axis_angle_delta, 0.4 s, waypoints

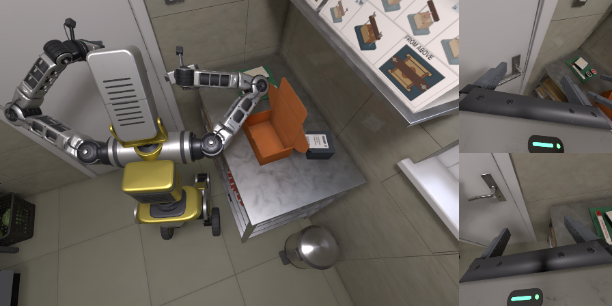R 397 -100 279, 80 21 -56, 31 -95 8, 110. L 458 171 366, 77 -44 -47, -48 -88 5, 110. Base. Camera -365 -260 933, 47 -3 -88, -7 -100 0

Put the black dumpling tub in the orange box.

right position: 0.0 -0.1 0.0
left position: 0.1 0.0 0.0
base: 0.4 0.0 -12.0
